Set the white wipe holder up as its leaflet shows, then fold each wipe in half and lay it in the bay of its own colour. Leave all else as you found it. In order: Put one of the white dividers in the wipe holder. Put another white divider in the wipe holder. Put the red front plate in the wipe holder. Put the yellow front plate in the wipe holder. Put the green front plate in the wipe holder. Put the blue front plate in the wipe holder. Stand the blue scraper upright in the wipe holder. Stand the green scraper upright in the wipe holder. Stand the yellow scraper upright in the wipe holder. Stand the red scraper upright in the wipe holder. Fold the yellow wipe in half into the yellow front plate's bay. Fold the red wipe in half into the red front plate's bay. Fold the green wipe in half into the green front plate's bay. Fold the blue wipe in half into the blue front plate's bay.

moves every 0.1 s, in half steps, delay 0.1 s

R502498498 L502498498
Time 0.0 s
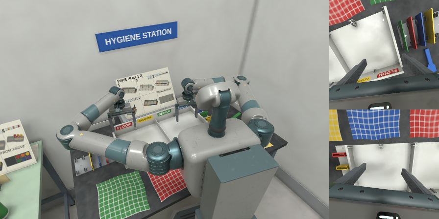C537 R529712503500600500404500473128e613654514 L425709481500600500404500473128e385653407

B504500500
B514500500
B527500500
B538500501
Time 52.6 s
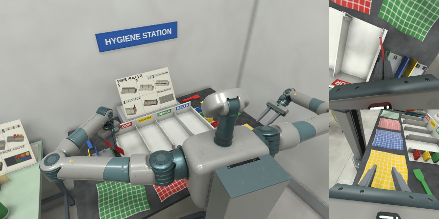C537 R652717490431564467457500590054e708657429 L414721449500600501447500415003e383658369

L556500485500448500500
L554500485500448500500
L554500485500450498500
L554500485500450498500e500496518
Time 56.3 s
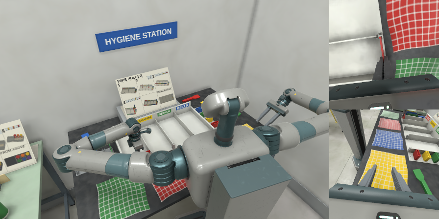C537 R652717490431564467457500590054e708657429 L450736441500600500545500411003e385665385

L498526498
L500520498
L500516498
hold
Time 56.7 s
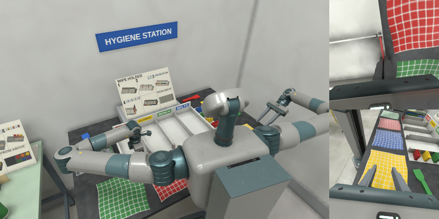C537 R652717490431564467457500590054e708657429 L449741441500600500545500411003e385667385

hold
hold
L498504496498500500521
L498500496
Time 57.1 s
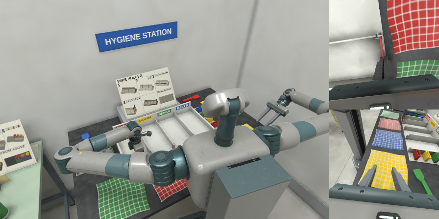C537 R652717490431564467457500590054e708657429 L450741441500600501545501411003e385668385

L498498496
hold
L500494498
hold
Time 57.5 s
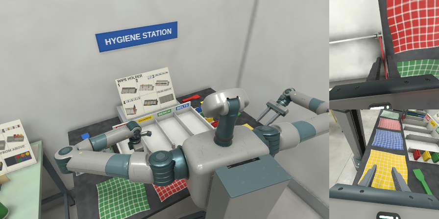C537 R652717490431564467457500590054e708657429 L449741441500600500545500411024e385668386

hold
hold
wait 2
L500496498
L500492498
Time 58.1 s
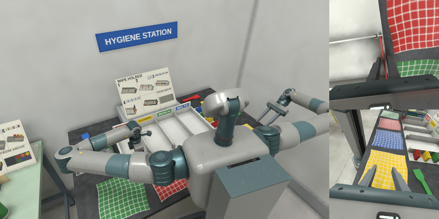C537 R652717490431564467457500590054e708657429 L449741441500600500545500411024e385668386

L500476498
L498458498
L492442498502504500500
L484432496500508500500e494466486
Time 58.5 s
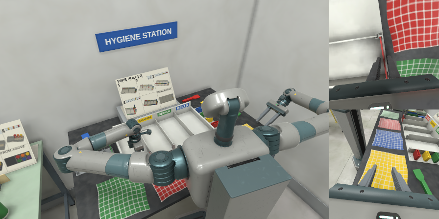C537 R652717490431564467457500590054e708657429 L449737441500600500545500411024e385666386

L464434499500518500500e491464470
L444438499500528500500
L428454502500538500500
L420468502500544500500
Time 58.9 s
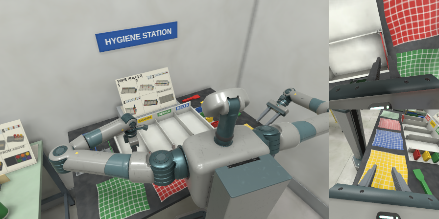C537 R652717490431564467457500590054e708657429 L444727441500600500535500406024e384661382

L418482500500548500500
L418492500500548500500
L420498500500550500500
L420500500500550500500
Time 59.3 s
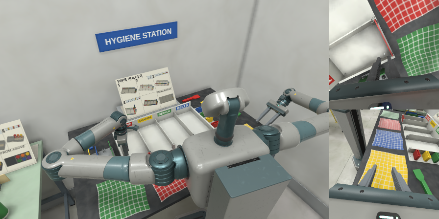C537 R652717490431564467457500590054e708656429 L431724441500600500510500400024e383659372

L420500500500550502500
L422500502500550502500
L422500502500548502500
L424500502500548500500
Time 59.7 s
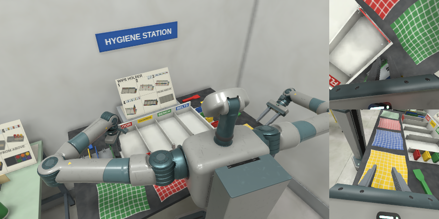C537 R652717490431564467457500590054e707656429 L419724442500600500482500402024e383659365

L424500500500548500500
L422500500502548502500
L422500500502548502500
L422500502502548502500
